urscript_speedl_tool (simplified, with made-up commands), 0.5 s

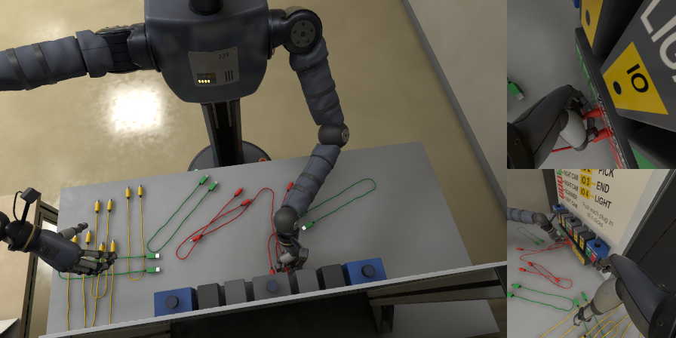R -384 811 162, 32 88 34, 73 0 -69, 96, tips 15 -12 123, 21 106 124, 4 106 125, -13 107 122, -28 104 102. L 102 1067 116, -44 68 -59, -82 -57 -4, 2, tips 16 -35 105, 18 -59 108, 7 -45 63, -10 -43 56, -22 -41 51. Base. Camera 1108, 1 91 41, 100 -1 0

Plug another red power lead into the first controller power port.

right: speedl(in_tool([0.000, -0.001, -0.001, 0.00, 0.00, 0.00]), a=5)
right: rq_move(0)
right: set_thumb([0.000, 0.000, 0.000])
right: set_index([0.000, 0.000, 0.000])
right: set_middle([0.000, 0.000, 0.000])
right: set_ring([0.000, 0.000, 0.000])
right: set_little([0.000, 0.000, 0.000])
left: speedl(in_tool([-0.001, 0.002, 0.002, 0.00, 0.05, 0.00]), a=5)
left: rq_move(255)
left: set_thumb([-0.002, 0.000, -0.001])
left: set_index([0.000, 0.000, 0.000])
left: set_middle([0.000, 0.000, 0.000])
left: set_ring([0.000, 0.000, 0.000])
left: set_little([0.000, 0.000, 0.000])
set_base([0.000, 0.000, 0.000])
